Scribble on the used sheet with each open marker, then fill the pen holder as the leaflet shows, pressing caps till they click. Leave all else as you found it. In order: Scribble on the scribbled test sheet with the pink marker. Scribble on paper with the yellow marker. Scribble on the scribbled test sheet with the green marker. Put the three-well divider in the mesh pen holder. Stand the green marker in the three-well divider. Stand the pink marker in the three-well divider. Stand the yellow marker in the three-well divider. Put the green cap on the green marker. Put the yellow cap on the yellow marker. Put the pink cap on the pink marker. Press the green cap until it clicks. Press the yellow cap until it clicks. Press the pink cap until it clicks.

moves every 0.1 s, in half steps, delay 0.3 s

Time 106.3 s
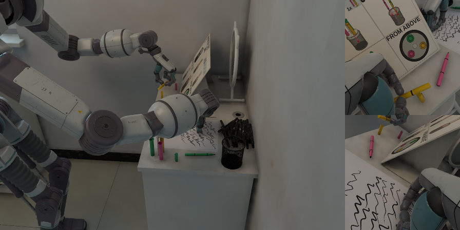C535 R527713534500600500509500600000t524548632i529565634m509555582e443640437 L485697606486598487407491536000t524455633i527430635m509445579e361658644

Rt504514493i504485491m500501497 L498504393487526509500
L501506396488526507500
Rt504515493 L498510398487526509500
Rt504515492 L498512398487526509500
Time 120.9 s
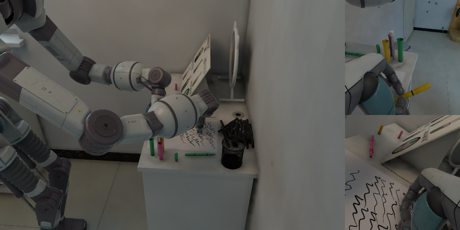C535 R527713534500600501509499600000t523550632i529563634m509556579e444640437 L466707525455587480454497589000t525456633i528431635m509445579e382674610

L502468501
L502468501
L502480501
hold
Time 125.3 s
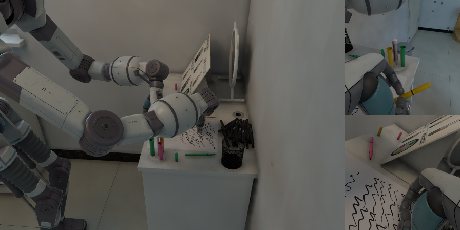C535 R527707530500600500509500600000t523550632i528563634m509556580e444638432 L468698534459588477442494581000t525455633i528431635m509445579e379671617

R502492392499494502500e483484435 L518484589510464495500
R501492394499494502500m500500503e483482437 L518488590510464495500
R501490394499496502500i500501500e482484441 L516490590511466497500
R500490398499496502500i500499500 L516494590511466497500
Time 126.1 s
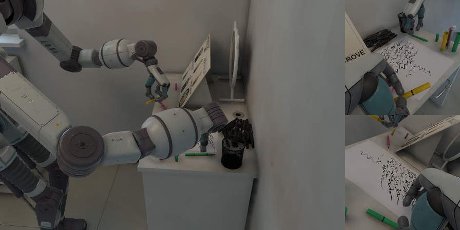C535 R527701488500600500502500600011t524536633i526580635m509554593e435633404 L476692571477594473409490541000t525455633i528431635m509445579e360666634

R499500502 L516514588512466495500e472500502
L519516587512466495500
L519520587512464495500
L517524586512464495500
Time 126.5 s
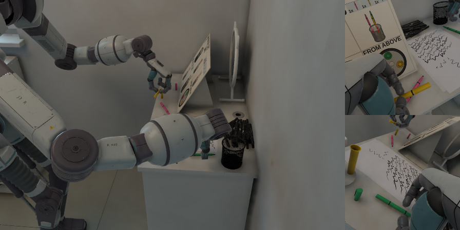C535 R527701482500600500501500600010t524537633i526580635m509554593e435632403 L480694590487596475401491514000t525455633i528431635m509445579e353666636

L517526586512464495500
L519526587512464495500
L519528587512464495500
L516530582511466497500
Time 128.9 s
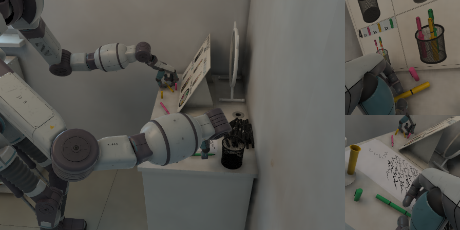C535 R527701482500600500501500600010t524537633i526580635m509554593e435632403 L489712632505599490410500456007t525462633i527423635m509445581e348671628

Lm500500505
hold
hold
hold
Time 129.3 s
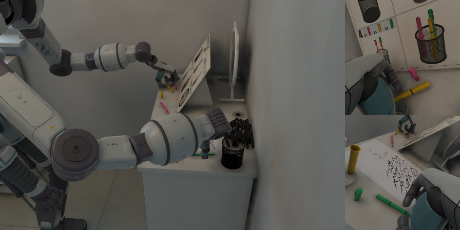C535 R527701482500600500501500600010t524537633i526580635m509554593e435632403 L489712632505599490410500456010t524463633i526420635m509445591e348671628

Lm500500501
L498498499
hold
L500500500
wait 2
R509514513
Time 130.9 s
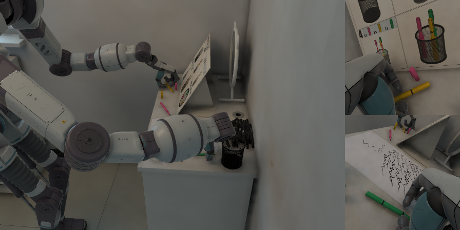C535 R533712489500600500500500600010t524537633i526580635m509554593e439636415 L489712632505599490410500456010t524463633i526420635m509445593e348671628

Ri500500501
Rt500503500i500496501
hold
Rt500504500i500496501
R499506498t500503500i500496501
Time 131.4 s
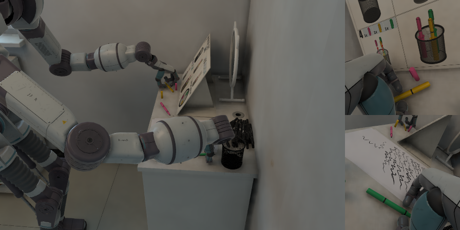C535 R533713489500600500500500600009t524537633i526579634m509554593e439636416 L489712632505599490410500456010t524463633i526420635m509445593e348671628

Rt500503500i500496501
Rt500503500i500496501
Rt500503500i500496501
Rt500504500i500496501
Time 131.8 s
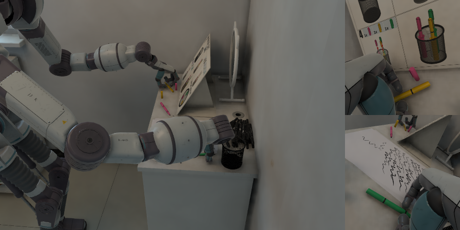C535 R533712489500600500500500600002t524541633i527573635m509554593e439636416 L489712632505599490410500456010t524463633i526420635m509445593e348671628

Rt500501499i500499500m500500499
Rt501504498i501497499m500500496
Ri501496498
Rt501505498m500500496
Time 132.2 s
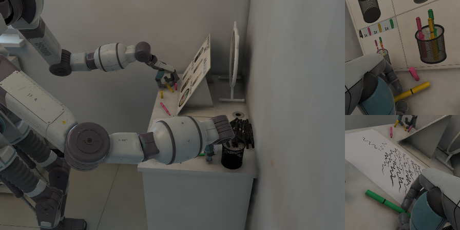C535 R533712489500600500500500600000t524543634i527570635m509554593e439636416 L489712632505599490410500456010t524463633i526420635m509445593e348671628

Rm500500496
Rm500500496
Rm500500496
hold
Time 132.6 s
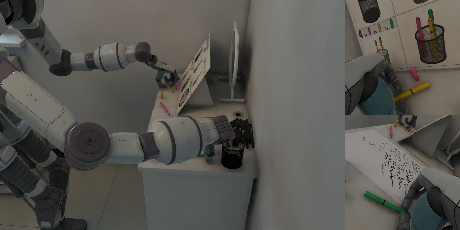C535 R533713489500600500500500600000t524544633i528569634m509554588e439636416 L489712632505599490410500456010t524463633i526420635m509445593e348671628

R500504500m500500496 L500496500t500499500i500501500
R500498500 L495474496500502500500t500496500i501505500
R500488500 L488450490500504500500
R501474498m500501498e504486487 L465442469502510501500t500496500i501505500
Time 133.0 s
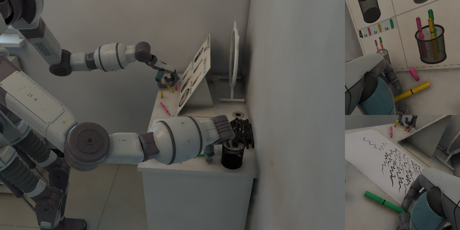C535 R533713489500600500500500600000t524544633i528569634m509554584e439636416 L489712632505599490410500456010t524463633i526420635m509445593e348671628

R498464501499500502500e504484485 L442446450502518501500i500505500
R479464517501502511500e503490490 L435450435502524501500t500498500i500505500
R456470535501504519500e501496498 L442454427502526501500t499497500i500505500
R440486549500506527500e500504508 L464464417501528502500t500496500i501505500
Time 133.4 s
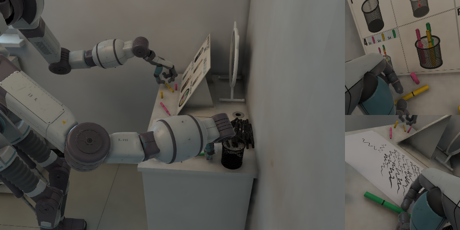C535 R533709489500600499500501600000t524545633i528570635m509555580e440634413 L484702627504599491408500461003t524459633i527426635m509445593e342668633

R431500559501508534500e499512516 L485476406501532502500t500496500i501505500
R426508562502508536500 L511488399501534502500t500496500
R426504560502508536500 L529494398502532501500t500496500i500502500
R426504560500508535500 L538498398502532501500t500496500
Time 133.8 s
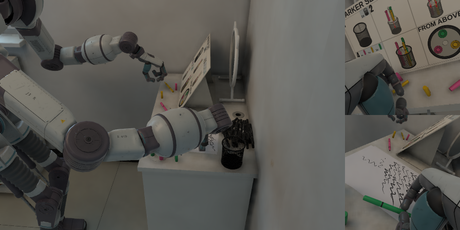C535 R519704499481598500505500600000t524545633i528569635m509556580e439635414 L473692608503600493401501484000t524455633i528433635m509445593e338666636

R424506561501506534500 L537502400502532501500t500495500
R425506559503506534500 L537502400500532500500t501496498i501505498m500500499
R427506558501508534500e489522522 L539502401500530500500t500499499i500503499m500501496
R440506547500506527500 L545504403502530501500
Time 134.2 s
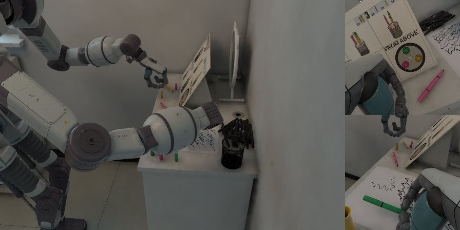C535 R502705513457590503510502600000t524545633i528569635m509556580e438640419 L480691586501600495400501508000t524451634i528434636m509445593e351667633

R460502532501504519500 L550508406502530499500t500498499i500502499m500500496
R479504517501504513500 L559512413501528498500m500500496
L564516416500524500500
R500500500 L572520425500522500500m500500498
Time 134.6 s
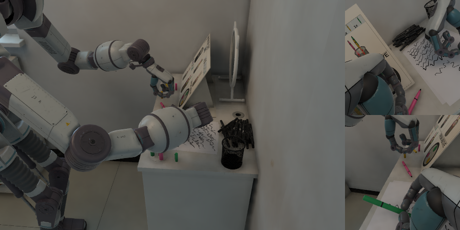C535 R489705523441581505513504599000t524545633i528569635m509556580e436644423 L488692567500600497404500528000t524452634i528435636m509446590e368669627

L578524433501520498500t501498499
L582528440501516498500
L583530443501514498500t500499499
L585532445501516498500i500501499
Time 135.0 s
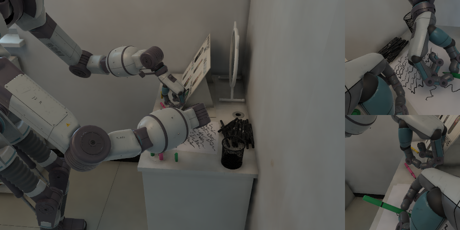C535 R487705524438578506514504599000t524545633i528569635m509556580e436645424 L503696550499600498411500546000t524451634i528435636m509446586e386669616

L579534450501514498500
L555544468501508498500
L525552486
L506542500
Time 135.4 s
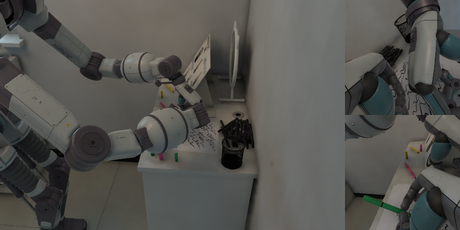C535 R487705524438578506514504599000t524545633i528569635m509556580e436645424 L521702537499600500417499556000t524452633i528435635m509446586e403665604

L499524502
L500512500
L500506500501500498500t501496498i501505498
Lt502489494i502510494m500500499
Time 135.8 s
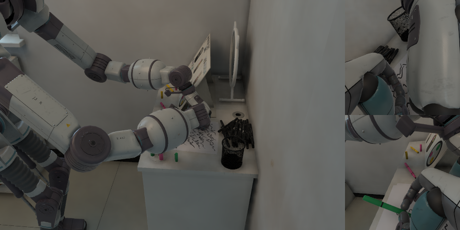C535 R487705524438578506514504599000t524545633i528569635m509556580e436645424 L526711534499600500419499558000t524452633i528435635m509446586e405666600

Lt503482490i503516490m500499497
R500502500 Lm500500496
R498512499 Li503515491m500500496
R499522498 Lm500500497
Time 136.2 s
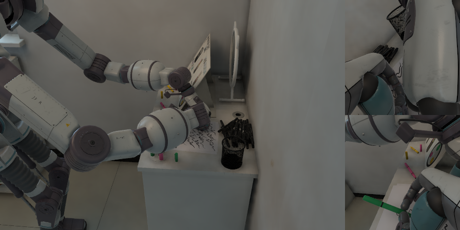C535 R487705524438578506515504599000t524545633i528569635m509556580e436645424 L526712534500600500419500558000t524451633i528437634m509446585e404666600

R501520498 Lm500499497
R501512498
R499506489
R497504480
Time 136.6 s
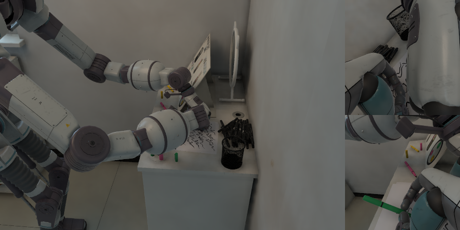C535 R487709524438578506515504599000t524545633i528569635m509556580e435646425 L526712534500600500419500558000t524450633i529437634m509445580e404666600

R493502488
R486502504
R482500518
R483500522
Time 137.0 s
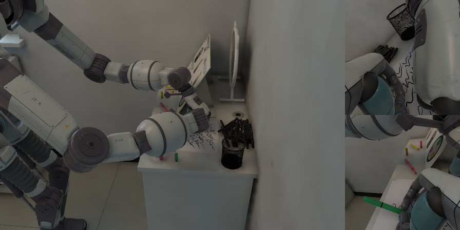C535 R486710521438578506515504599000t524545633i528569635m509556580e434647423 L526712534500600500419500558000t524450633i529437634m509444579e404666600

R485500515
R489500501
R494502484
R497502474
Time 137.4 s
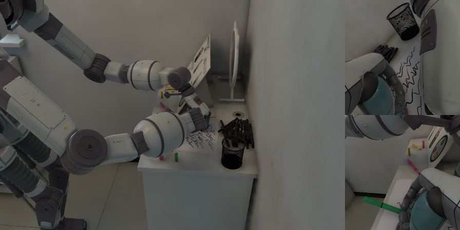C535 R483710525438578506514504599000t524545633i528569635m509556580e433648423 L526712534500600500419500558000t524450633i529437634m509444579e404666600

R497500474e496494478
R495500482
R490500499
R485502515
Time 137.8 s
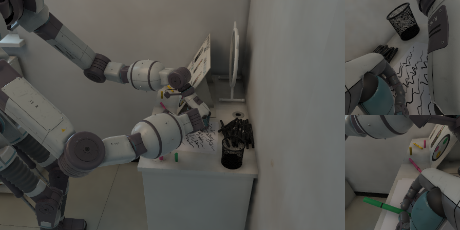C535 R481710520438578506515504599000t524545633i528569635m509556580e431647419 L526712534500600500419500558000t524450633i529437634m509444579e404666600

R484502520
R484500518
R488500505
R493500490
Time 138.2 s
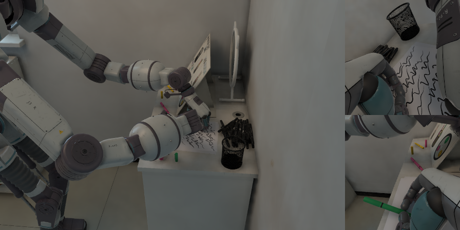C535 R478710522438578506514504599000t524545633i528569635m509556580e430648418 L526712534500600500419500558000t524450633i529437634m509444579e404666600

R497500476
R498500472
R495502480
R492502493
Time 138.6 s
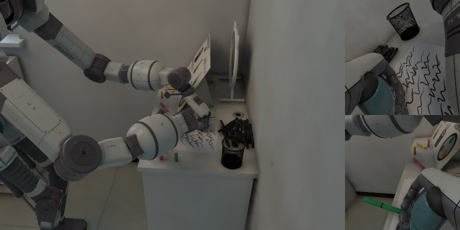C535 R476710522438578506514504599000t524545633i528569635m509556580e429649416 L526712534500600500419500558000t524450633i529437634m509444579e404666600

R487502509
R484500520
R482500520
R485502510
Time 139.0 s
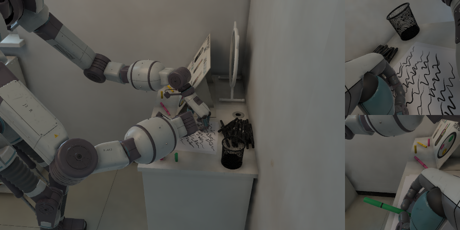C535 R475710518438578506515504599000t524545633i528569635m509556580e427649414 L526712534500600500419500558000t524450633i529437634m509444579e404666600

R491502495
R497498482
R499486483
R500474494e504486485
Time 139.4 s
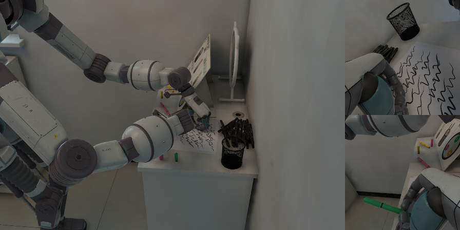C535 R471710522438578506514504599000t524545633i528569635m509556580e426650414 L526712534500600500419500558000t524450633i529437634m509444579e404666600

R500466500
R502468501
R500482500
hold
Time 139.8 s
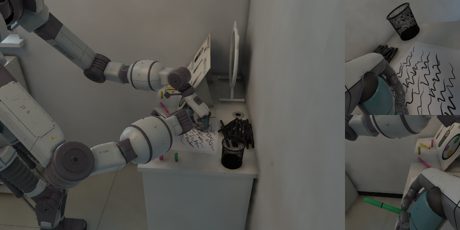C535 R471706519438578506515504599000t524545633i528569635m509556580e426647410 L526712534500600500419500558000t524450633i529437634m509444579e404666600

R500500500
hold
hold
R488494490499506498500 L498490499
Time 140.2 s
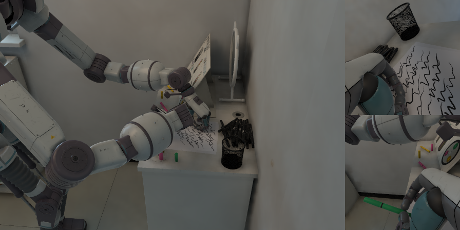C535 R471703519438578506515504599000t524545633i528569635m509556580e427647410 L526712534500600500419500558000t524450633i529437634m509444579e404666600

R468484474495514490500 L498470499
R448472458492522485500 L485452487500508500500t503487492i502512492m500500501
R436466448490528485500 L463446469500518500500t501498497i500499498m500501506
R431466445488530484500 L444452455500526500500t501511502i498486501m500501511
R430466446489530482500 L436456446499530502500t501514501i498484501m500499509
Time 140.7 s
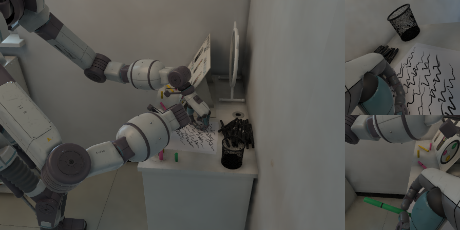C535 R465700514444582508524507597000t524545633i528569635m509556580e420645398 L525706533500600500420500560000t524450633i529437634m509444579e405665602

R432468447490530483500 L431458443499532502500t500513502i497486502m500500507
R434468448490530485500 L429460442499534502500i499493501m500500504
R441472454489524487500 L429460442499534502500
R454478464491518489500e456462450 L429458442499534504500t500501500i500499500
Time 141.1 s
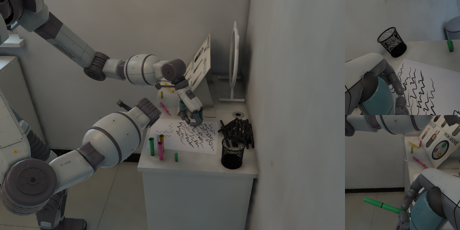C535 R452693504456589512544510589000t524545633i528569635m509556580e404636375 L513697524501600500432501573006t525461633i527423635m509445589e403665604

R473488480495512494500 L430460440501534504500
R490496493 L432460441501532502500
R498500499500500500500 L432460441499532502500
L431458443499534504500
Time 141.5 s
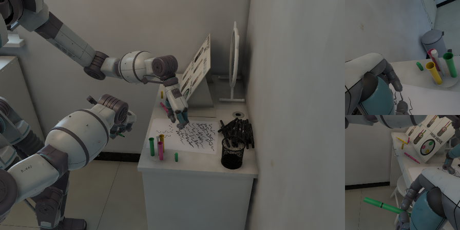C535 R441688495468594512560511579000t524545633i528569635m509556580e393628364 L497688511501600500453500588012t524465634i526419635m509445592e405664604

L439464451499530504500
L455472462499522502500
L474484476499514502500
L490494491
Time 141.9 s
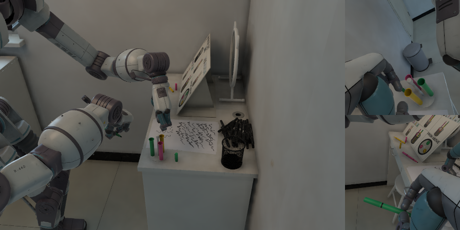C535 R440688494468594512561510579000t524545633i528569635m509556580e393628364 L481678497501600500478500598012t524465634i526419635m509445592e408663602

R502502501
hold
R500500500
L509508492
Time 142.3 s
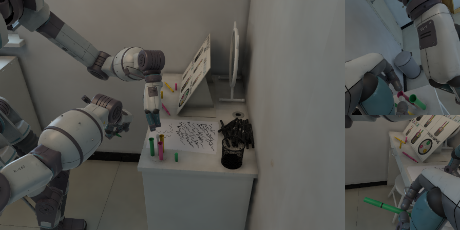C535 R440688494468594512561510579000t524545633i528569635m509556580e393628364 L478676494500600500484500599012t524465634i526419635m509445592e409663600

L520524481e503506474
L526534476
L523538478
L517536486500498500500
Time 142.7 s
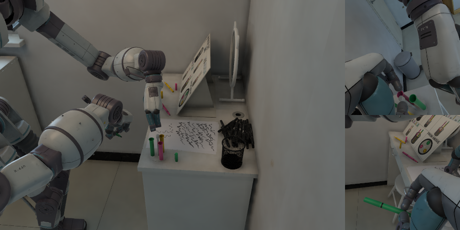C535 R441688494468594512561510579000t524545633i528569635m509556580e393628364 L479677493500600500484500599012t524465634i526419635m509445592e410663598

L508530494
L502520501
hold
hold
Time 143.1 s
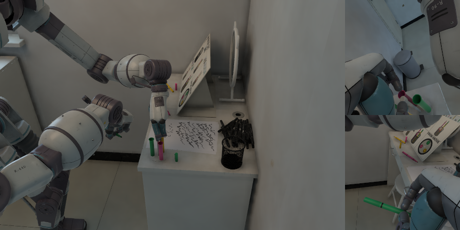C535 R441688494468594512561510579000t524545633i528569635m509556580e393628364 L483685489499600500483500599012t524465634i526419635m509445592e410664594

Lt500499500
L500502500t500496500i500504500
Lt500495500i501505500
Li501505500
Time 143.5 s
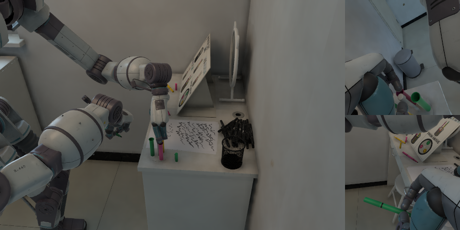C535 R441688494468594512561510579000t524545633i528569635m509556580e393628364 L483687489499600500483500599012t524465634i526419635m509445592e409665594

Li501505500
Lt500499500i500505500
Lt500498500i500505500
Lt500497500i501505500
